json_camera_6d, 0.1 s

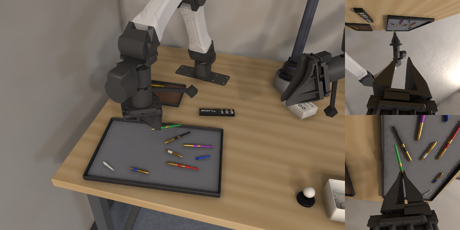R -39 31 818, -1 79 61, 23 59 -77, 6. L 294 -37 752, -94 32 8, 7 45 -89, 26. Camera 1398, 0 -77 -64
{"right": {"position": [-0.039, 0.031, 0.818], "rotation": [0.974, -0.129, 0.187, 0.227, 0.595, -0.771], "gripper": 0.006}, "left": {"position": [0.294, -0.037, 0.752], "rotation": [0.320, 0.837, 0.444, 0.073, 0.446, -0.892], "gripper": 0.026}}

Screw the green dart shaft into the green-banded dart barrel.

{"right": {"position": [-0.062, 0.041, 0.833], "rotation": [0.974, -0.107, 0.198, 0.221, 0.616, -0.756], "gripper": 0.001}, "left": {"position": [0.293, -0.037, 0.749], "rotation": [0.275, 0.692, 0.667, 0.227, 0.628, -0.744], "gripper": 0.026}}
